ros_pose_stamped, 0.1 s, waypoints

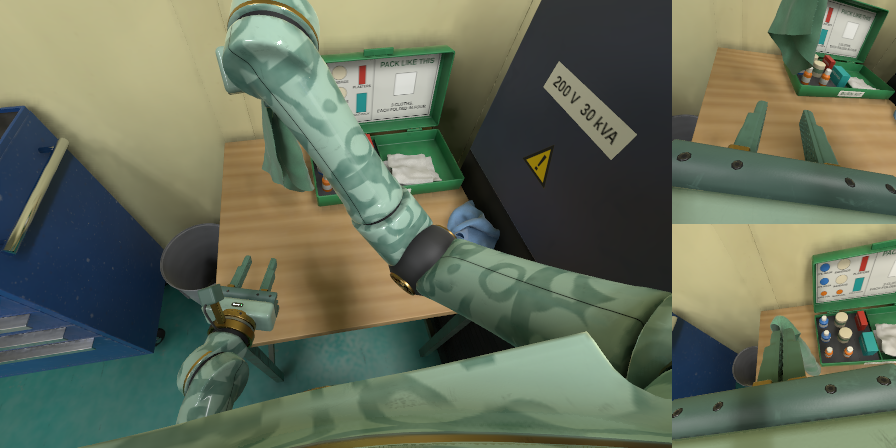R 555 0 432, 82 7 -57, 8 -100 -1, 2. L 386 77 162, 92 -30 -27, -31 -95 0, 39. Base. Head -11 56. Camera 105 -14 687, 55 -11 -83, -20 -98 0
right_pose: {position: {x: 0.5548, y: -0.0005, z: 0.4315}, orientation: {x: -0.886, y: -0.033, z: -0.463, w: 0.022}}
right_gripper: {position: 0.0018}
left_pose: {position: {x: 0.3861, y: 0.0766, z: 0.1625}, orientation: {x: 0.786, y: -0.127, z: 0.598, w: 0.095}}
left_gripper: {position: 0.0385}
base: {forward: 0.0000, left: 0.0000, turn_left: 0.000}
head: {pan: -0.199, tilt: 0.980}

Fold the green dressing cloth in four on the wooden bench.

right_pose: {position: {x: 0.5546, y: -0.0002, z: 0.4313}, orientation: {x: -0.886, y: -0.033, z: -0.463, w: 0.022}}
right_gripper: {position: 0.0039}
left_pose: {position: {x: 0.3860, y: 0.0770, z: 0.1625}, orientation: {x: 0.786, y: -0.127, z: 0.598, w: 0.095}}
base: {forward: -0.0002, left: 0.0002, turn_left: 0.001}
head: {pan: -0.182, tilt: 0.978}
